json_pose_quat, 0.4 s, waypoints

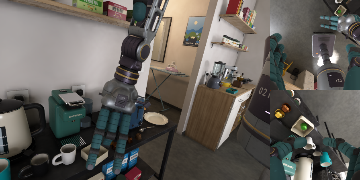R 695 -12 150, 21 8 -97, -21 98 4, 46, tips 0 -38 208, 37 162 209, 0 36 211, -37 157 213. L 620 205 581, 0 0 -100, 0 -100 0, 202, tips 0 120 232, 37 -117 234, 0 -117 234, -37 -117 234. Camera 601 461 502, 1 -95 -30, -99 -5 13
{"right": {"position": [0.695, -0.012, 0.150], "rotation": [0.110, -0.101, 0.988, 0.030], "gripper": 0.046, "thumb": [0.000, -0.038, 0.208], "index": [0.037, 0.162, 0.209], "middle": [0.000, 0.036, 0.211], "ring": [-0.037, 0.157, 0.213]}, "left": {"position": [0.620, 0.205, 0.581], "rotation": [0.000, 1.000, 0.000, -0.002], "gripper": 0.202, "thumb": [0.000, 0.120, 0.232], "index": [0.037, -0.117, 0.234], "middle": [0.000, -0.117, 0.234], "ring": [-0.037, -0.117, 0.234]}}

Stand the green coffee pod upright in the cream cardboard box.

{"right": {"position": [0.689, -0.008, 0.156], "rotation": [0.103, -0.101, 0.989, 0.029], "thumb": [0.000, -0.039, 0.208], "index": [0.037, 0.165, 0.206], "middle": [0.000, 0.035, 0.211], "ring": [-0.037, 0.164, 0.207]}, "left": {"rotation": [0.000, 1.000, 0.000, 0.000]}}
